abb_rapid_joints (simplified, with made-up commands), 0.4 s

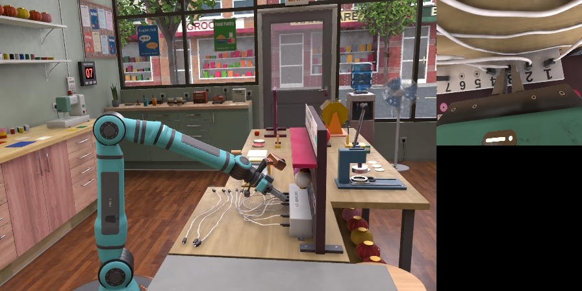R joints -24 -1 118 118 -21 -110, 739 228 45, 82 2 -58, -6 100 -6, 10. Camera 837 -1277 611, -23 95 -22, 97 23 -4
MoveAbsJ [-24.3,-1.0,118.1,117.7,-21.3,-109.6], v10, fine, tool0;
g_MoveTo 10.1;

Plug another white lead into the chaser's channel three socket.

MoveAbsJ [-24.3,-1.1,118.4,116.6,-21.1,-108.5], v20, fine, tool0;
g_MoveTo 22.1;
